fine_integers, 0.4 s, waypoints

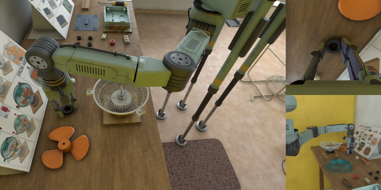R 842 2 23, 0 0 -100, 100 3 0, 40. Base. Camera 844 437 575, -40 -50 -77, -84 53 10
84185,181,2307,21881,22536,-33,3975,0,0,0

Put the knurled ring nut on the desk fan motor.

83749,453,7271,20901,23446,-41,3391,-13,-2,-1
